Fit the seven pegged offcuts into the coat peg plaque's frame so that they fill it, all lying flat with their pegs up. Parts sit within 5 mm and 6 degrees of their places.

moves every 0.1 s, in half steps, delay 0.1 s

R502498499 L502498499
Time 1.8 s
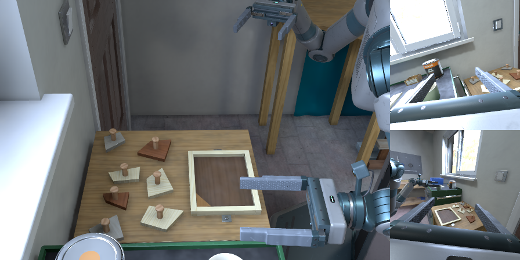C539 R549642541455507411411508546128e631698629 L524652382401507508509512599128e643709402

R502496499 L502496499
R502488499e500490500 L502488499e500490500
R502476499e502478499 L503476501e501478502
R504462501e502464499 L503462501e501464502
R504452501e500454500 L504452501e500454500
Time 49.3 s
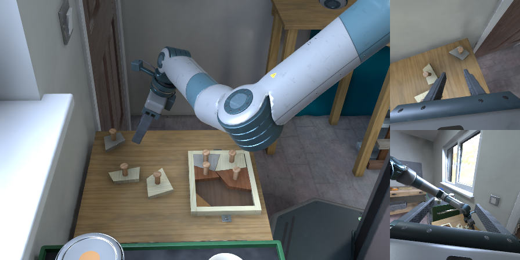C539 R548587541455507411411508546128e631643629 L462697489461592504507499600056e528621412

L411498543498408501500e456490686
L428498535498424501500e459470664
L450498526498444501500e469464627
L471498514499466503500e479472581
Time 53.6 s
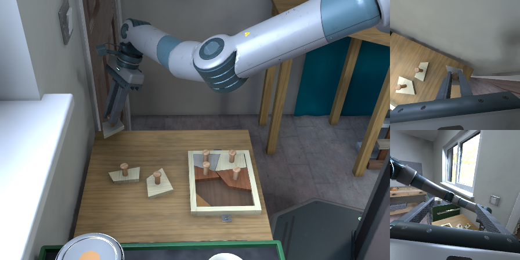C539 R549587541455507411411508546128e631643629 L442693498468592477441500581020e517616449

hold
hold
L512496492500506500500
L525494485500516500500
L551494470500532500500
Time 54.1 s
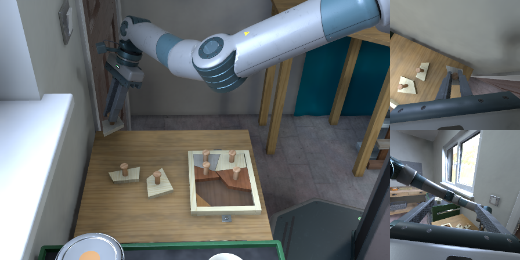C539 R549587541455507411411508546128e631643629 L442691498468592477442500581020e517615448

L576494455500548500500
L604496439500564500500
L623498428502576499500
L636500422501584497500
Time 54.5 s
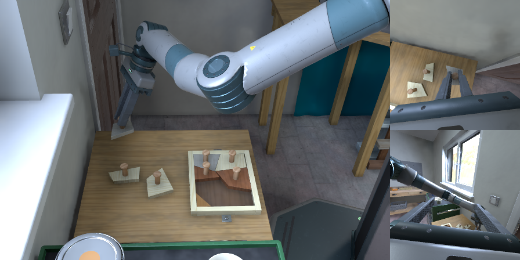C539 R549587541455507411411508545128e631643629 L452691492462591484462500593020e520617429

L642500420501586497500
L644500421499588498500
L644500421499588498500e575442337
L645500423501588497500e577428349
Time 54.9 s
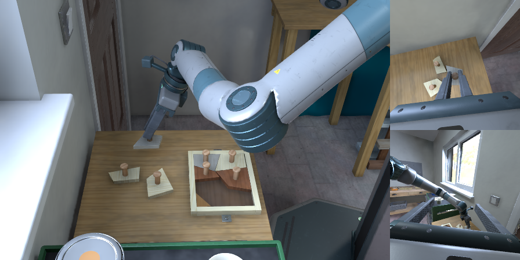C539 R549587541455507411411508546128e631643629 L474691478459591504509500600020e531614397

L646498420501588497500e579418361
L646498420501588497500e581412373
L646498420501588497500e582410387
L646498420501588497500e579408403
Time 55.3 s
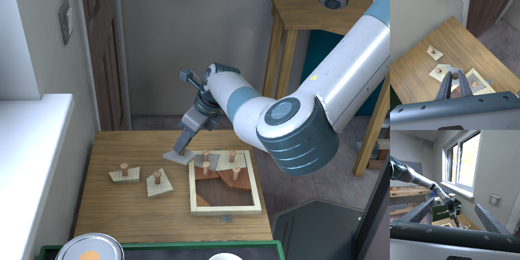C539 R549587541455507411411508546128e631643629 L497691465466591522556501583020e543601373

L645500423501588497500e575410417
L637510425502584499500e566422435
L625520432502576499500
L599536445502560499500
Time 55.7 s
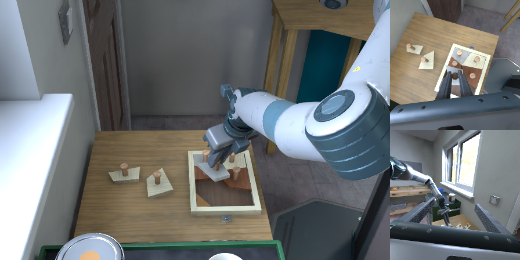C539 R549587541455507411411508546128e631643629 L517691453479592534586500552020e556587358

L575548460499544498500
L545546476499526498500
L523536488
hold
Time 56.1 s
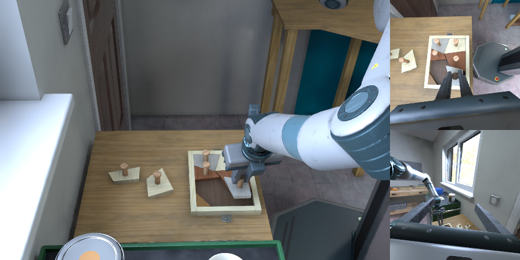C539 R549587541455507411411508546128e631643629 L534698444493592540598499519020e561583354

L504508501500502500500
hold
hold
hold
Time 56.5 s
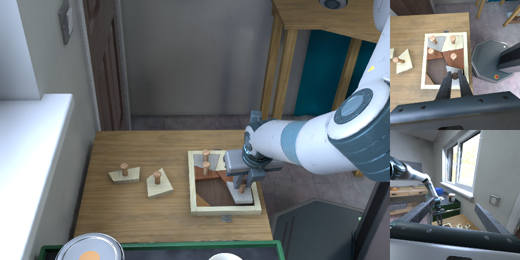C539 R549587541455507411411508546128e631643629 L534701443494591540599499517020e560584355

L502498499
hold
hold
hold
L503498501
L503498503
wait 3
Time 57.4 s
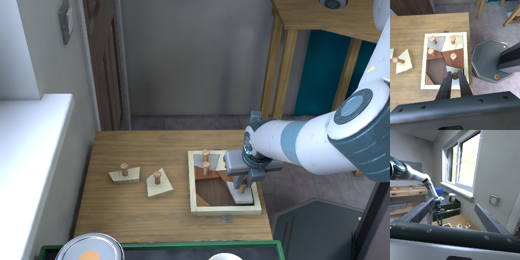C539 R548587541455507411411508546128e631643629 L534701443494591540599499517020e560585355

hold
L503502503
L504506505
L503510503
L503510501
L503510501
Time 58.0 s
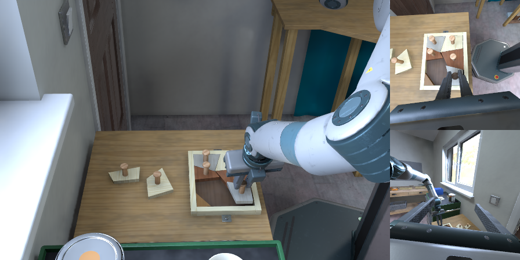C539 R549587541455507411411508546128e631643629 L535702444494591540599499517020e560585355

L503510501
L503510503
L504510501
L508508499
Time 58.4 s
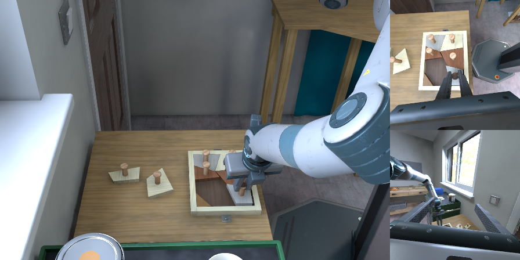C539 R549587541455507411411508546128e631643629 L535704444494591540599499517020e560587356

L510506499
L510506499
L510504499
L506502500
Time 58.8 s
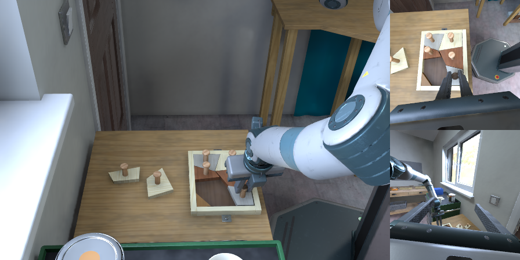C539 R548587541455507411411508546128e631643629 L536705444494591540599499517020e560588356

hold
hold
L504500501500500500518
hold
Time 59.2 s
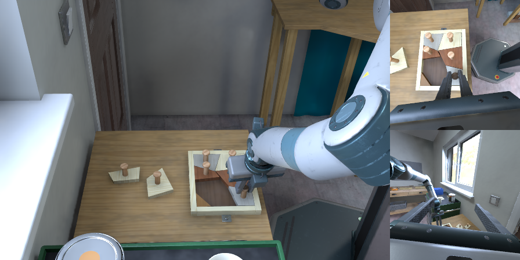C539 R549587541455507411411508546128e631643629 L536706443494591540599499517020e560588356

L503500501
hold
hold
L503490501
L503480501
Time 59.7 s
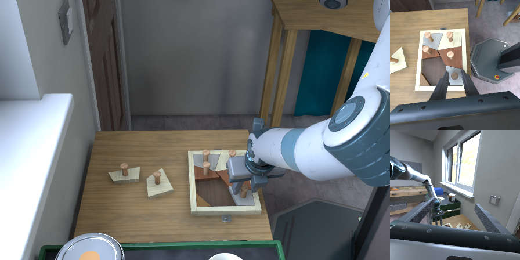C539 R548587541455507411411508546128e631643629 L536706443494591540599499517038e560588356

L500464500
L498454501500498500500
L489456504500488500500
L477466506498474501500
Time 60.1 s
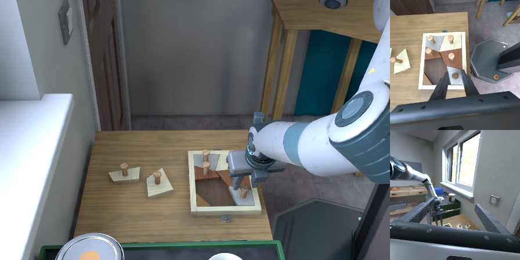C539 R549587541455507411411508546128e631643629 L536701443494591540598499518038e561585355

L455480511497452499500
L434490516497432499500
L415496518498414501500e475542526
L407498519498404501507
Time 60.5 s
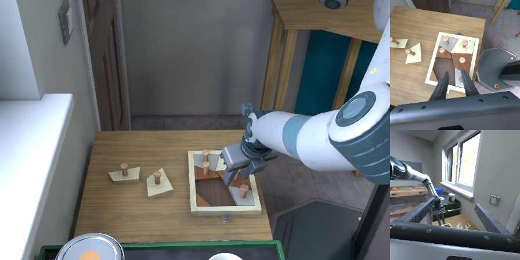C539 R549587541455507411411508546128e631643629 L530698445486592537592499539038e561586355

L399496520498398501500
L399496520498396501509
L398496518498394501500
L401498519497394499505
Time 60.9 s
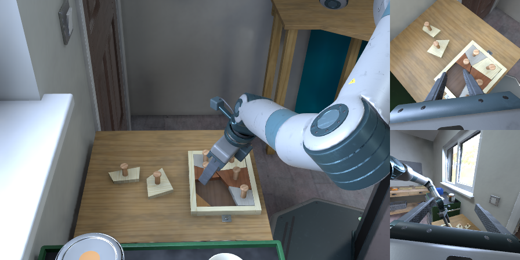C539 R548587541455507411411508546128e631643629 L512698449468593520552499586051e555595361

L400498517497394499500e439580587
L401498519497394499500e434576597
L403496519497396499500e434570605
L403496520499396498500e435566613
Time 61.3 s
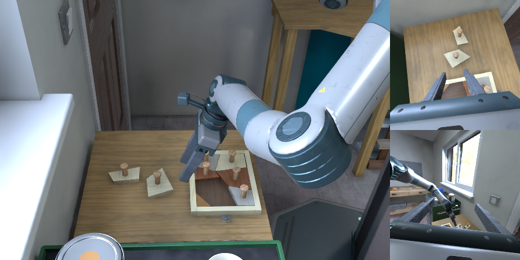C539 R549587541455507411411508546128e631643629 L497698451463593501501499600056e547608374

L405496520499396498500e437558619
L405498520500396500500e438552627
L407498519499396498500e440542633
L408498521500396500500e439532637
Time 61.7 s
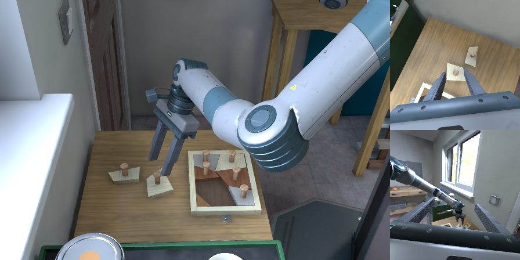C539 R549587541455507411411508546128e631643629 L478698455472594479439500579056e537618392

L410496520500398500500
L412496522500402500500
L426498519500416500500
L442500516500432500500
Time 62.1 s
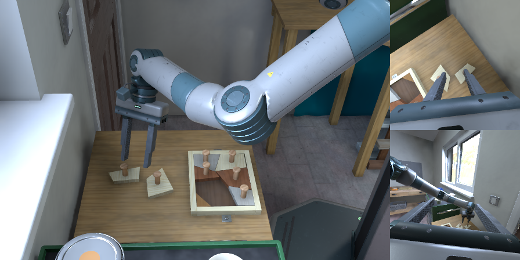C539 R548587541455507411411508546128e631643629 L463698458489594467405501533056e528622414

L465502508501456502500
L480502505501476502500
L492502501501490502500
hold
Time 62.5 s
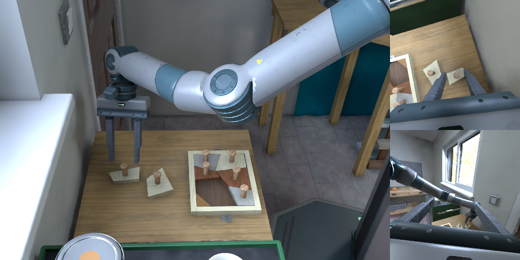C539 R548587541455507411411508546128e631643629 L457698460498594466400501508056e523621428

hold
hold
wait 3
L503498497
hold
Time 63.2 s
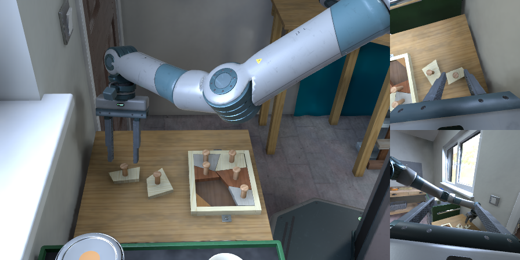C539 R549587541455507411411508546128e631643629 L456698460498594466400500507056e522621429

L501498497
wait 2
L502496499
hold
L502504499
L502518499
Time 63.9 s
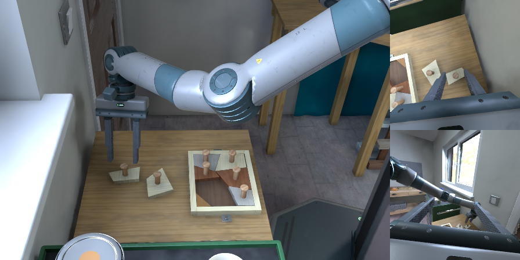C539 R549587541455507411411508546128e631643629 L456698460498594466400500507056e522621429

L503532501501500502488
L503540501
L500538500
L502528499
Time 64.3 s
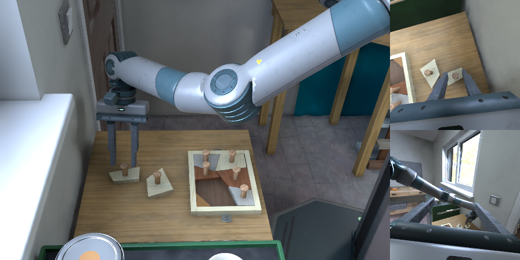C539 R549587541455507411411508546128e631643629 L456703460498594466400500507044e523622430

L502518499
hold
hold
hold
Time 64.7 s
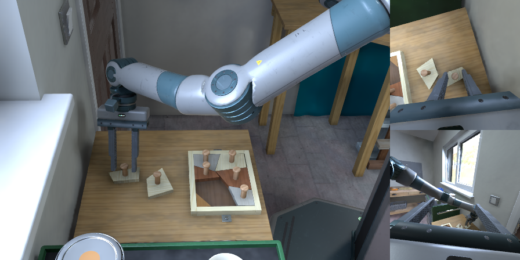C539 R549587541455507411411508546128e631643629 L456707460497594466400500507044e524624432

L502498499500500500460
L502498499500500500460
L502498499500500500460
hold
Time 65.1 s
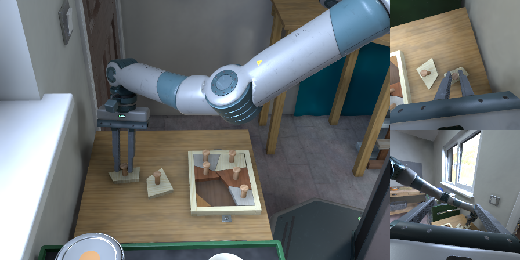C539 R549587541455507411411508546128e631643629 L456707460497594466400500507024e524624432

L502490499
L502478499
L502460499
L502440499
